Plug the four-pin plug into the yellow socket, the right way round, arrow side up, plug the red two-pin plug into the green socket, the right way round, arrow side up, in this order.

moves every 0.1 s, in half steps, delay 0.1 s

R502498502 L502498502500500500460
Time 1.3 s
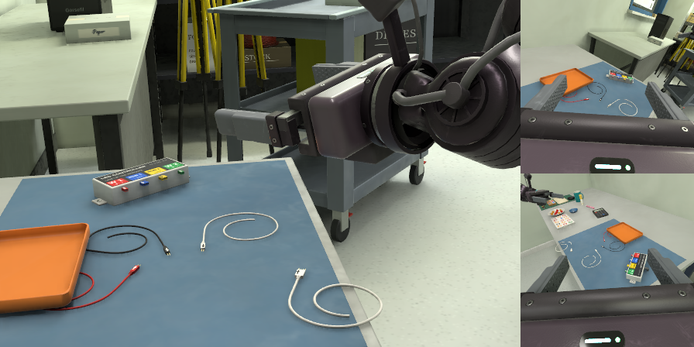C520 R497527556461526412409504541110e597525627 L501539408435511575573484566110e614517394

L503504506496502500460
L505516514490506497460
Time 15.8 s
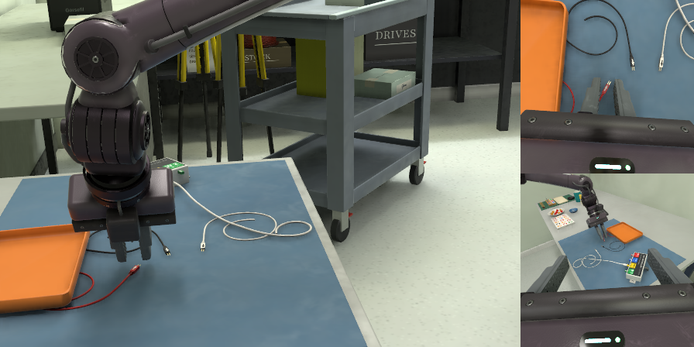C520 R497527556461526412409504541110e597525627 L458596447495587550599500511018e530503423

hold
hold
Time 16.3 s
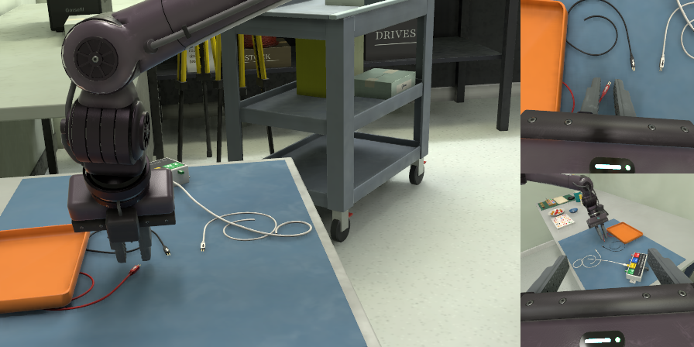C520 R497527556461526412409504541110e597525627 L458596447495587549599500511018e530503424

hold
hold
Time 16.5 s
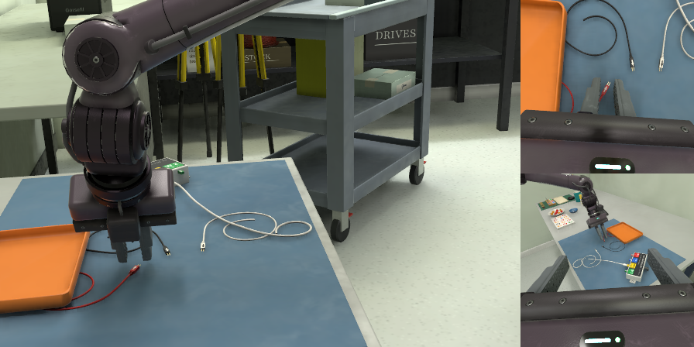C520 R497527556461526412409504541110e597525627 L458596447495587549599500511018e530503423

hold
L504504498
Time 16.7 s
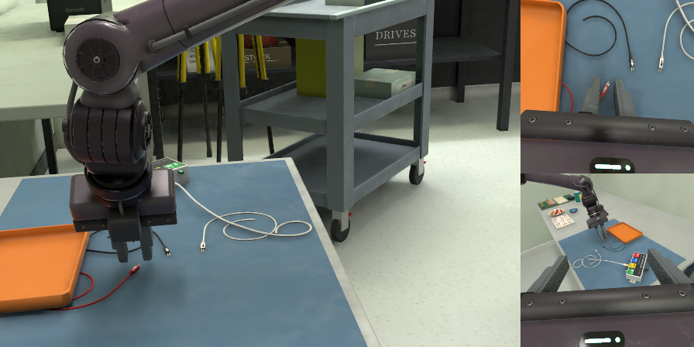C520 R497527556461526412409504541110e597525627 L458596447495587549599500511018e530503423

L502508496500498502500
L502510498
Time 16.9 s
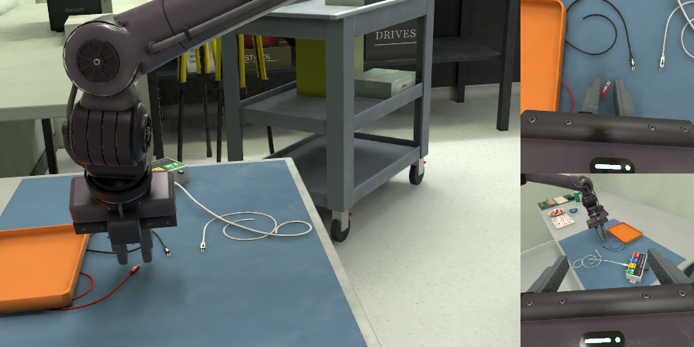C520 R497527556461526412409504541110e597525627 L458597447495587549599500511018e530503423

L506508499
L506506502e493502513
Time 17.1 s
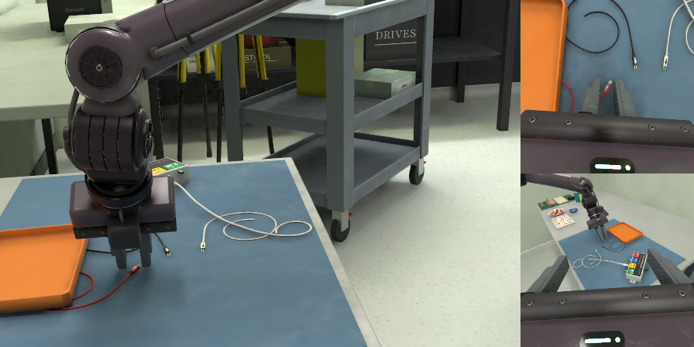C520 R497527556461526412409504541110e597525627 L458598447494587549599500512018e530504424

L504504500e493500513
Le493500509
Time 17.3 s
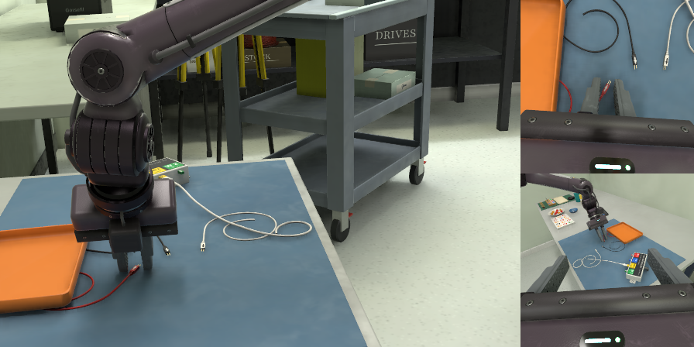C520 R497527556461526412409504541110e597525627 L458599447494587549599500512018e530504424

hold
hold
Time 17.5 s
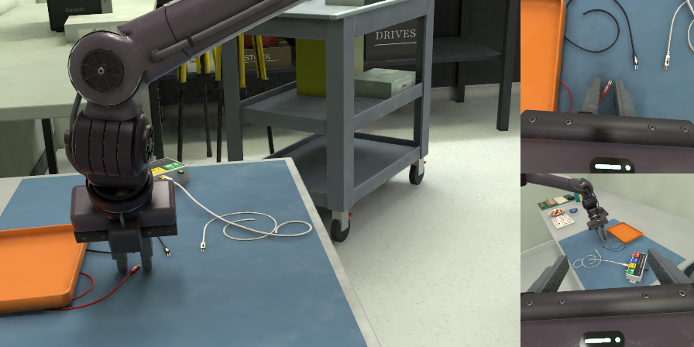C520 R497527556461526412409504541110e597525627 L458599447494587549599500512018e530504424

L506500500500500500482
hold
hold
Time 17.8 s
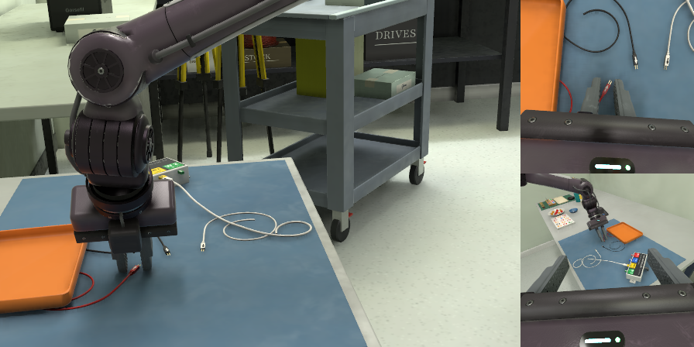C520 R497527556461526412409504541110e597525627 L458599447494587549599500512018e530504424

hold
hold
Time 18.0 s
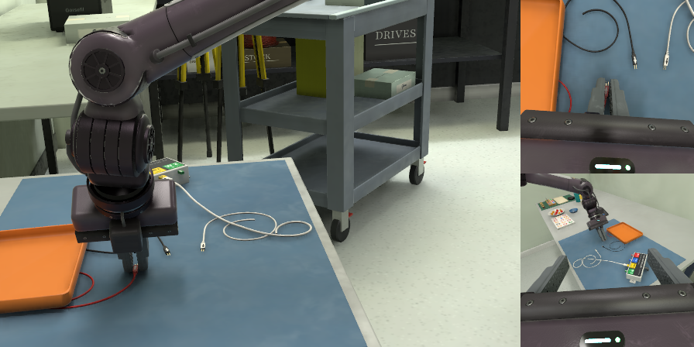C520 R497527556461526412409504541110e597525627 L458599447494587549599500512005e530504424

hold
hold
hold
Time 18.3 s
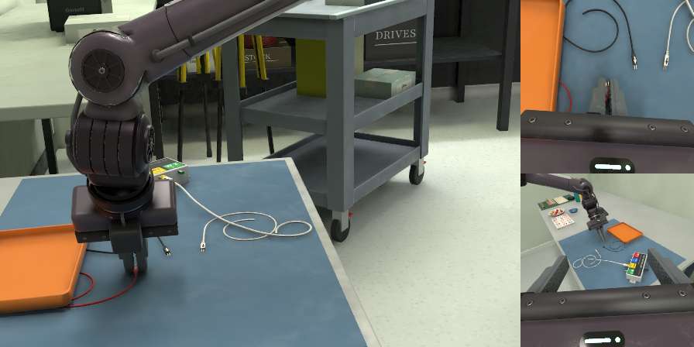C520 R497527556461526412409504541110e597525627 L458599447494587549599500512005e530504424

L508478499
L516456497e517472445
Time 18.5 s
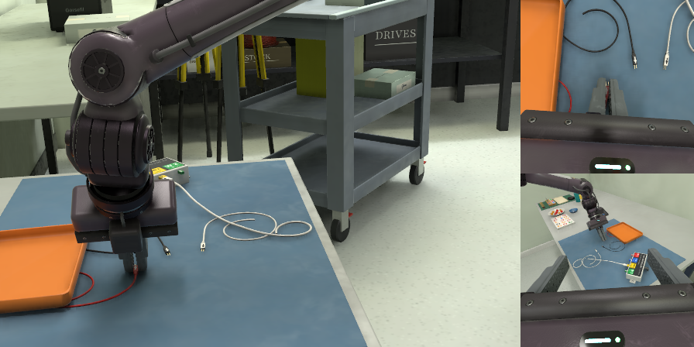C520 R497527556461526412409504541110e597525627 L459599447494587549599500512004e530504424

L533434493502500500500e537458421
L551424490e549466418
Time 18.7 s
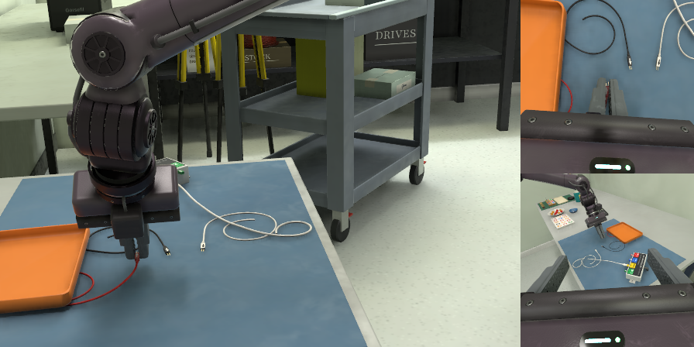C520 R496527556461526412409504541110e597525627 L460593446494587549599500512004e533501417

L571434486e565476419
L590458483
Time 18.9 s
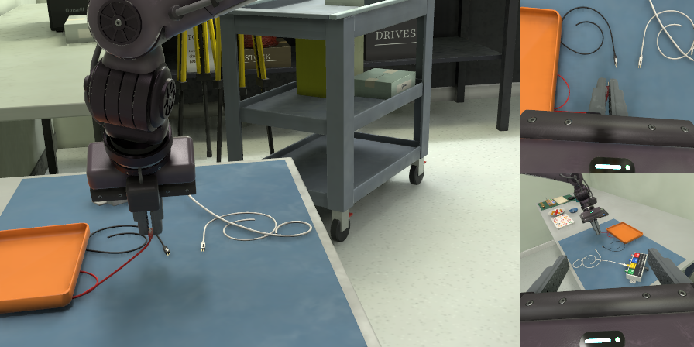C520 R497527556461526412409504541110e597525627 L466585445493587549599501512004e539497407

L596474482
L596482480
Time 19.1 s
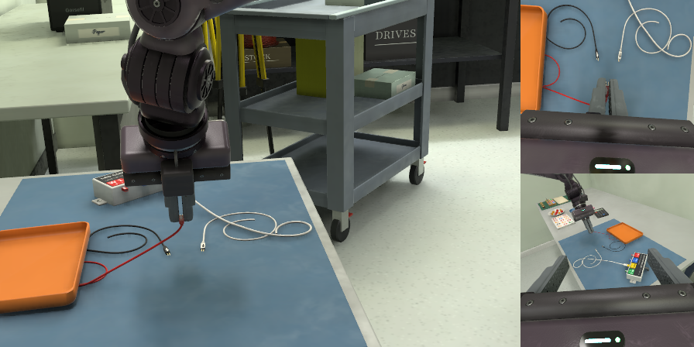C520 R497527556461526412409504541110e597525627 L476581442493587549599501512004e548494398

L588486481
L575488486
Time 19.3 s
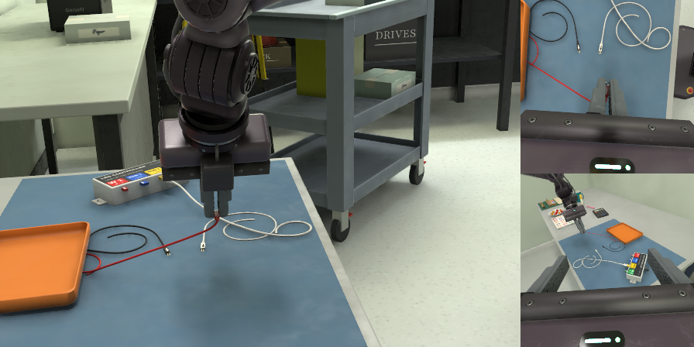C520 R497527556461526412409504541110e597525627 L487580440493587549599501512004e558493391

L551492490
L533496493
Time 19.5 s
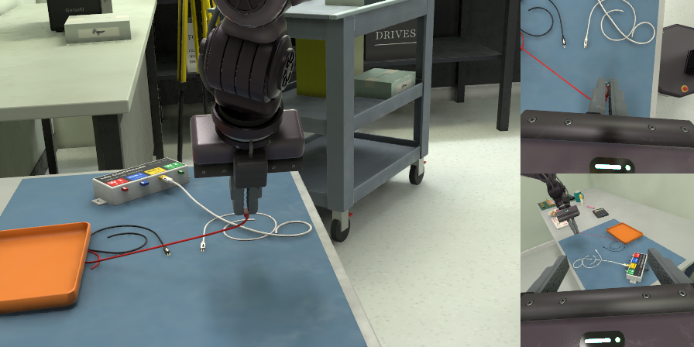C520 R497527556461526412409504541110e597525627 L494578438493587550599501512004e565491387

L516496497
hold
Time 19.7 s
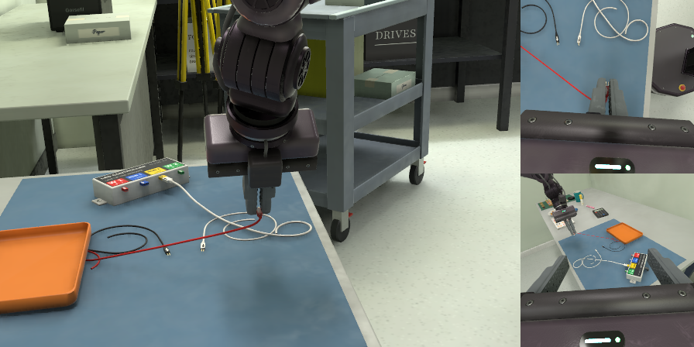C520 R497527556461526412409504541110e597525627 L497578438494586550599500512004e568490386

hold
hold
hold
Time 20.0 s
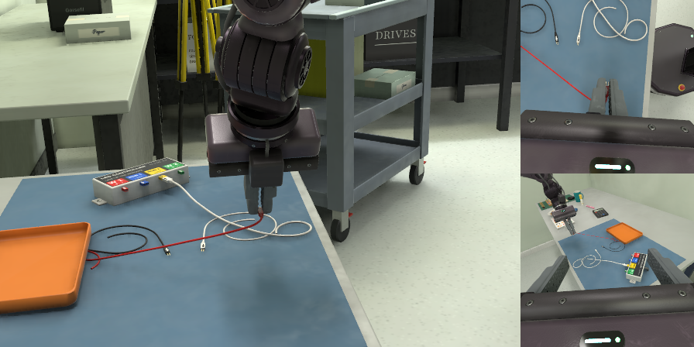C520 R497527556461526412409504541110e597525627 L497578438494586550599500512004e569489385

hold
L500500500
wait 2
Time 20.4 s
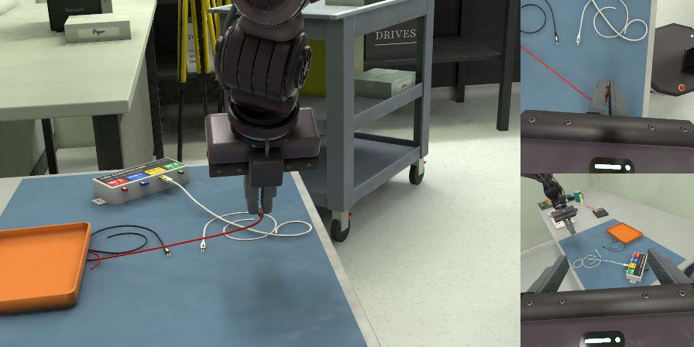C520 R497527556461526412409504541110e597525627 L497578438494586550599500512004e569489385

hold
L507492513500498500500
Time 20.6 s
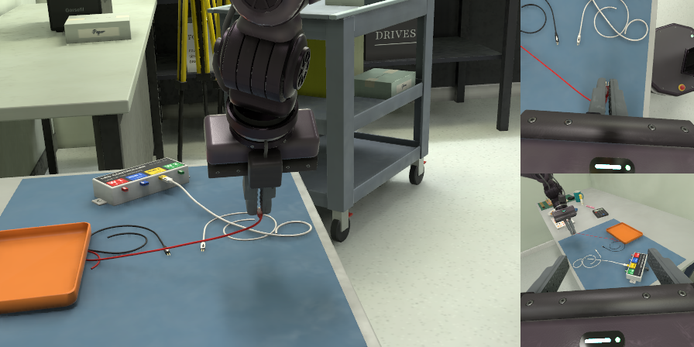C520 R497527556461526412409504541110e597525627 L496578438494586550599500512004e568490386

L515486531500494500500
L527478558500488500500
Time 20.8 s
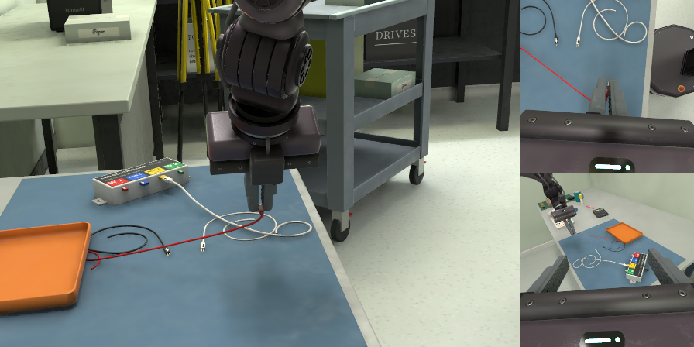C520 R497527556461526412409504541110e597525627 L497578439494586550599500512004e569489385

L535470581500484500500
L535468591500482500500
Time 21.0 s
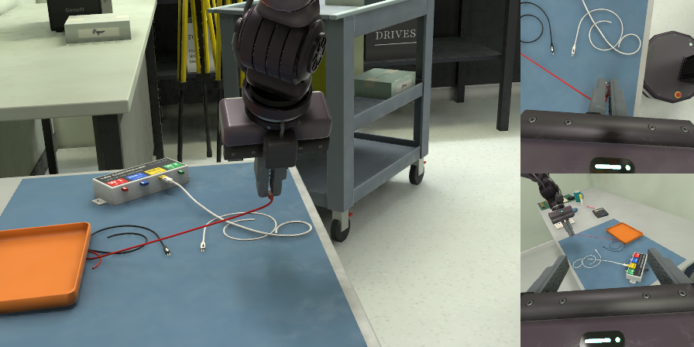C520 R497527556461526412409504541110e597525627 L500575447491587549598500518004e571489385

L528470597500482500500
L512476599500480500500
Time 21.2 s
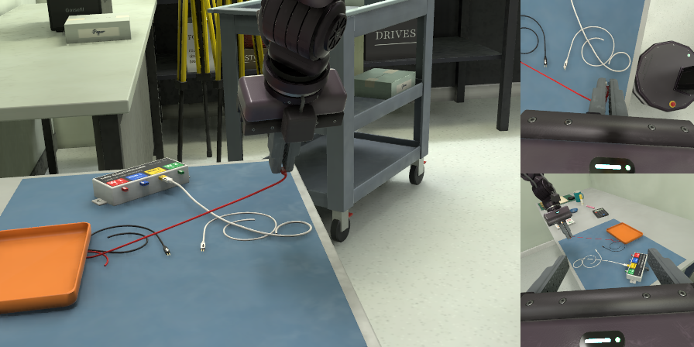C520 R497527556461526412409504541110e597525627 L504571457487587548597500525004e572488384

L494484600500480500500
L478492600500482500500e427524534
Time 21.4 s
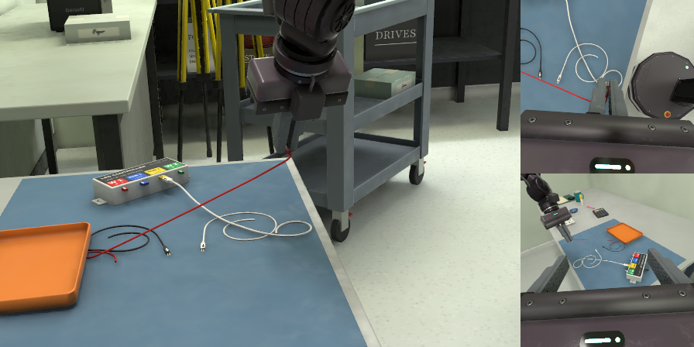C520 R497527556461526412409504541110e597525627 L505569468484587547594500533004e570490385

L464498597500482500500
L452506590500480500500
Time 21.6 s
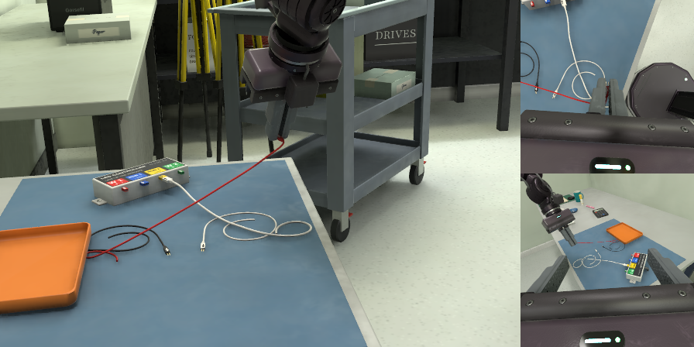C520 R497527556461526412409504541110e597525627 L501569480481587546592500539004e562493389

L447514586502480502500
L441524577502482502500
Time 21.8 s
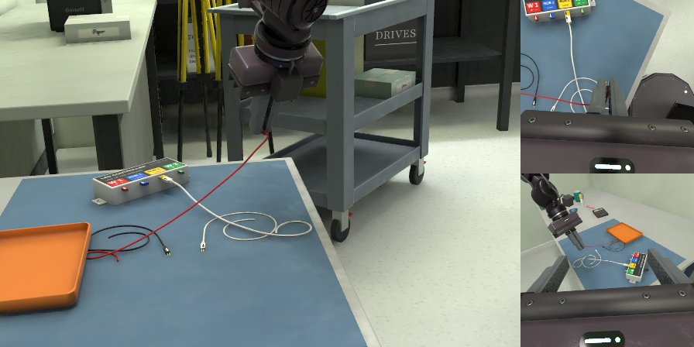C520 R497527556461526412409504541110e597525627 L495570490478587544589499546004e553496395

L438538567500482500500
L437554555500484502500
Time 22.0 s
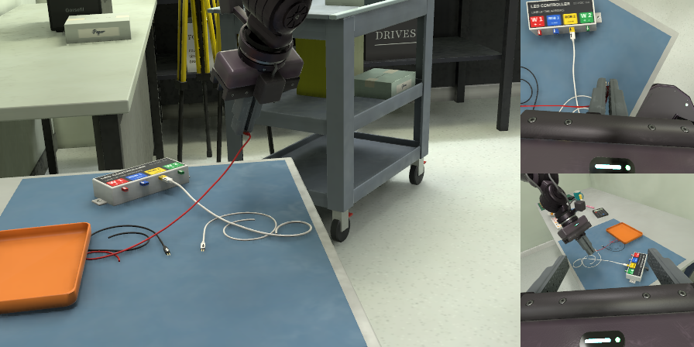C520 R497527556461526412409504541110e597525627 L489573498474587543585499552004e545500402

L438564543500486502500
L441566533500486502500
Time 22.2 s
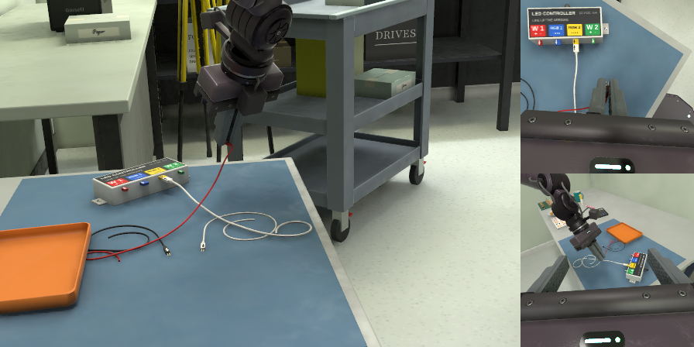C520 R497527556461526412409504541110e597525627 L482580505472587541582500557004e539504410

L448562528500488502500
L458548525500492500500
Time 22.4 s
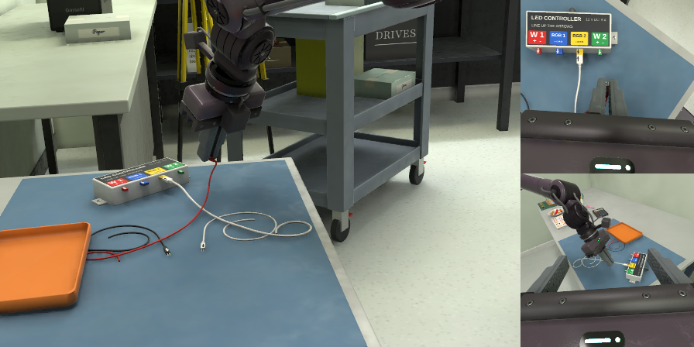C520 R497527556461526412409504541110e597525627 L475587509470587539579500561004e536508418

L466532521
L477516516500498502500
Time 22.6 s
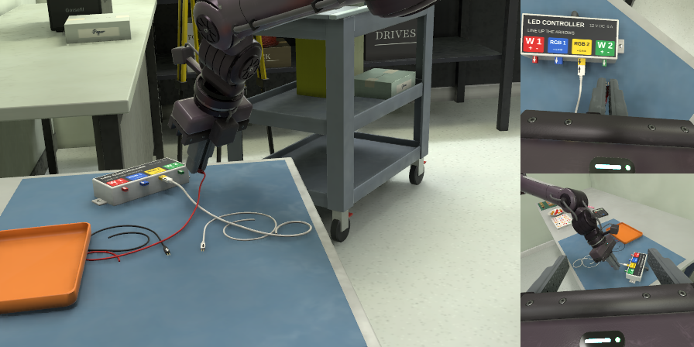C520 R497527556461526412409504541110e597525627 L470592512469587539577499563004e534511424

L487506509
L496500504
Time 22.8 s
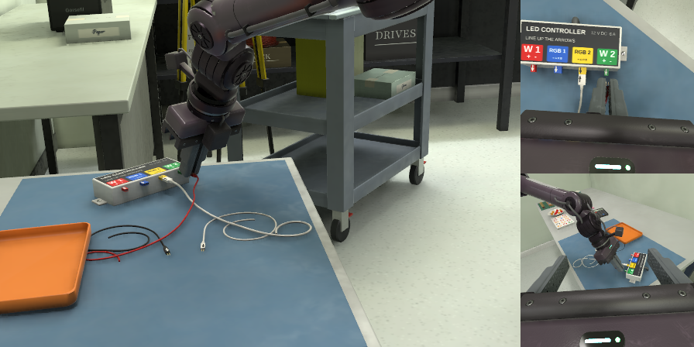C520 R497527556461526412409504541110e597525627 L468594514468587538577500564004e532512427

hold
hold
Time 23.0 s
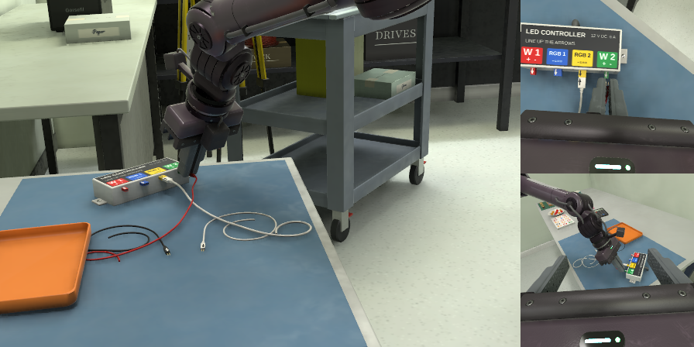C520 R497527556461526412409504541110e597525627 L468594514468587538577500564004e532512428

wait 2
L502498496
L502498494
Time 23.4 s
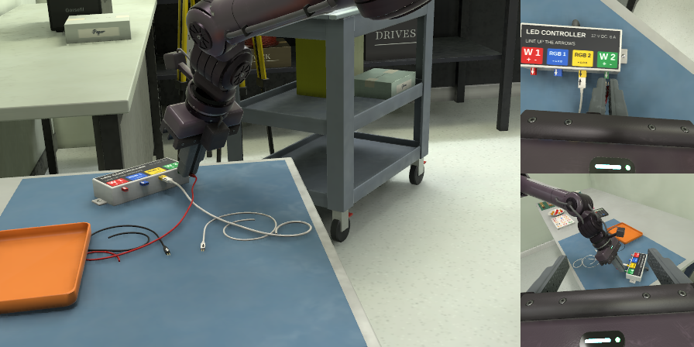C520 R497527556461526412409504541110e597525627 L467594514468587538577500564004e532512428

hold
hold
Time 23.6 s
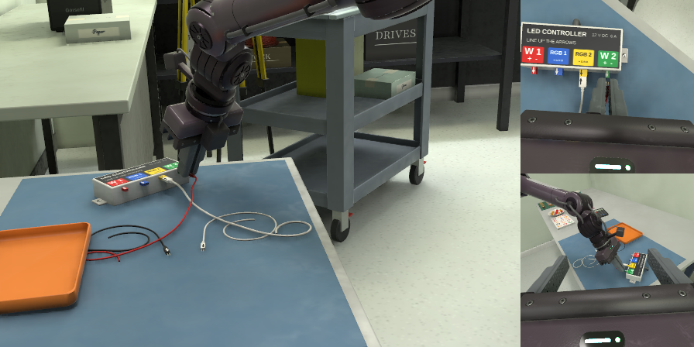C520 R497527556461526412409504541110e597525627 L467594514468587538577500564004e532512428

hold
L500500500
L498500504
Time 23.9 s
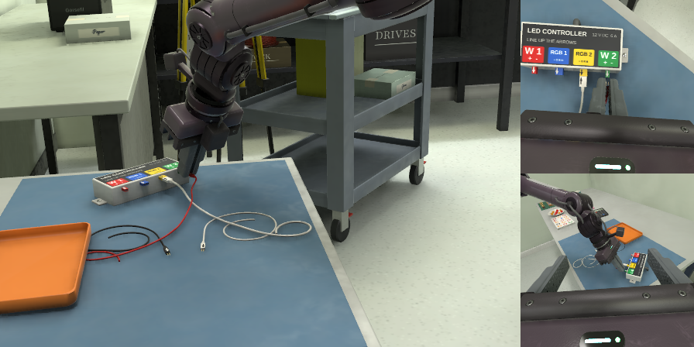C520 R497527556461526412409504541110e597525627 L467594514468587538577500564004e532512428

L498498504
L498498502
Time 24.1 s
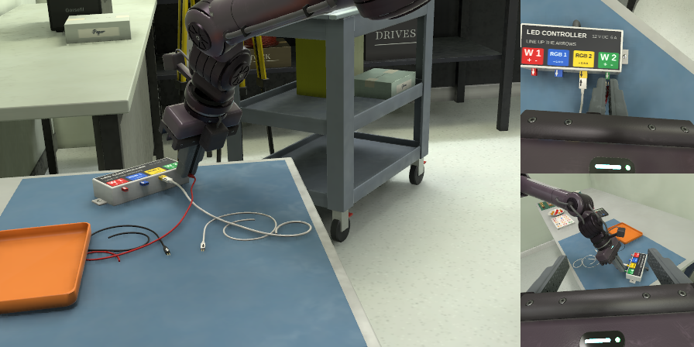C520 R497527556461526412409504541110e597525627 L467594514468587538577500564004e532512429

L498498502
L500498502
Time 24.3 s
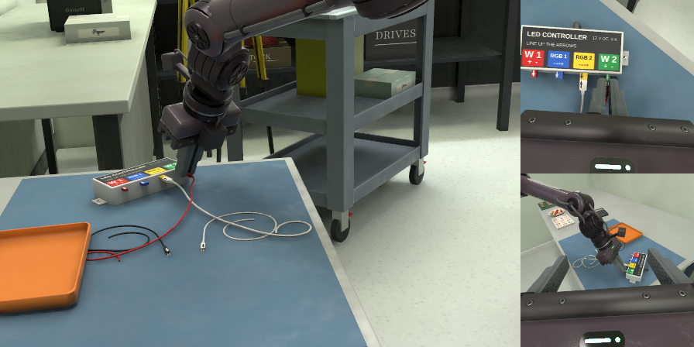C520 R497527556461526412409504541110e597525627 L466594515468587538577500564004e531512429

L500498502
L498498504
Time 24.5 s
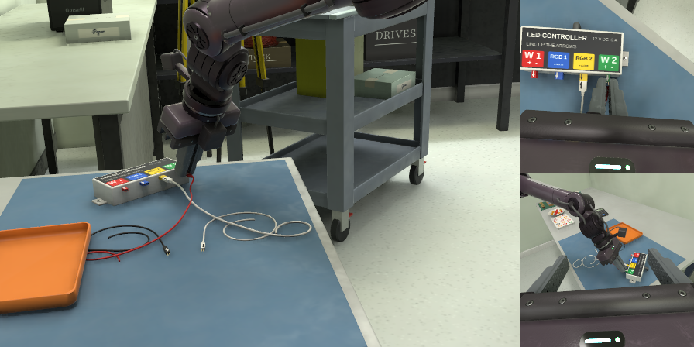C520 R497527556461526412409504541110e597525627 L466594515468587538577500564004e531512430

hold
hold
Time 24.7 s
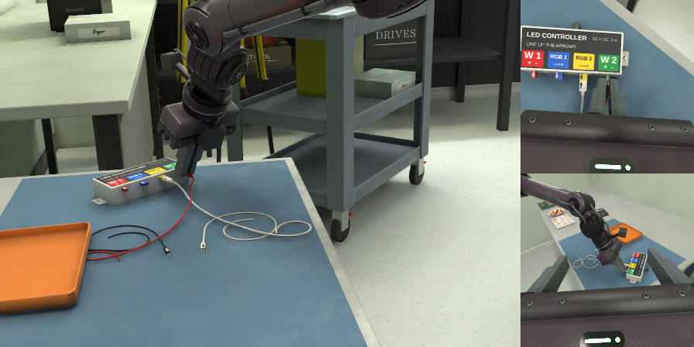C520 R497527556461526412409504541110e597525627 L466594515468587538577500564004e531512430

L498496504493500511500
L500496504484500521500
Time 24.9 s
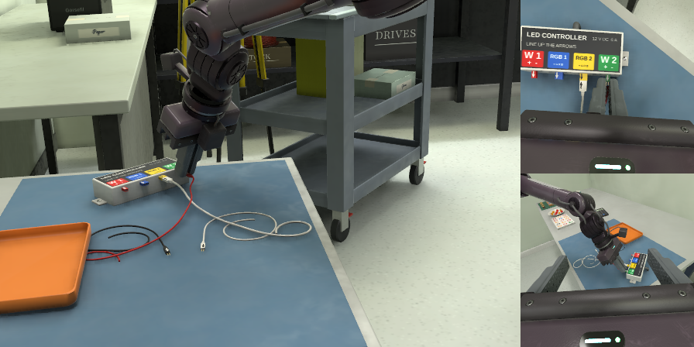C520 R497527556461526412409504541110e597525627 L466594515467587537577502564004e531512430

L500496504489500517500
L500496504498500506500
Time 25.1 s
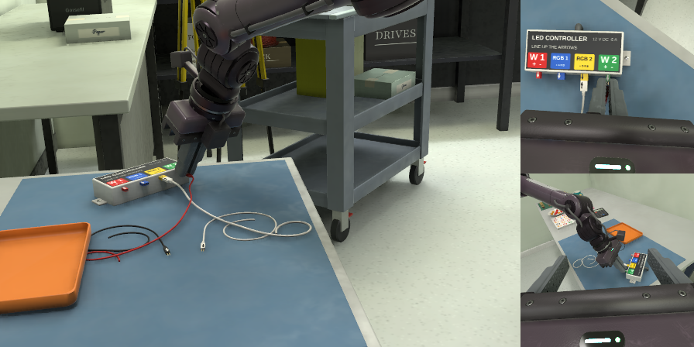C520 R497527556461526412409504541110e597525627 L466594515461587531576512563005e531512430

L498496504511500491500
L498496504522500480500
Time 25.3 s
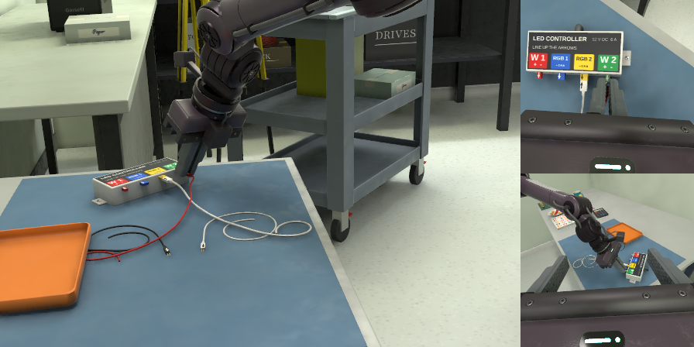C520 R497527556461526412409504541110e597525627 L466594515461587531576511564004e531512431

L498496502524500476500
L498498502522500478500
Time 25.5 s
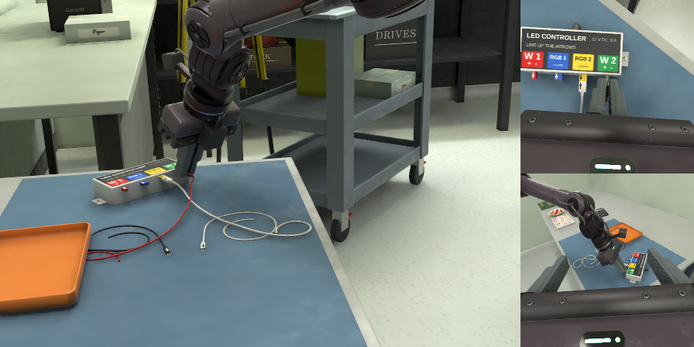C520 R497527556461526412409504541110e597525627 L466594515470587539577498564004e531512430

L498498502515500487500
L500498502504500500500
